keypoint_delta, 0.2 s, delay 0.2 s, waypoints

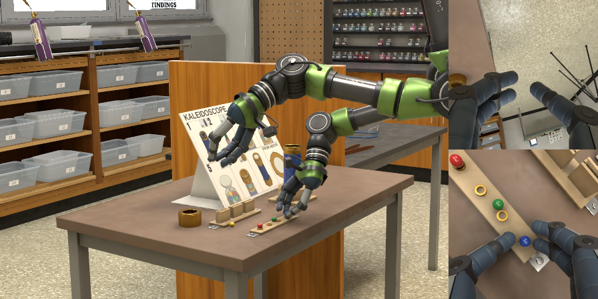R 153 513 1808, -53 84 3, -28 -21 94, 18, tips 0 -17 144, 12 18 147, -12 18 146. L -19 302 1501, -54 84 9, -60 -31 -74, 14, tips 0 17 145, 12 -14 147, -12 -15 147. Base. Camera 540, 0 19 98, 100 2 0

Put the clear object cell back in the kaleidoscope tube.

R500503501496498512503503489t500505501i500490500m500495500 L499500501502502503497499497t500499499i500500500m500500500 B500500500
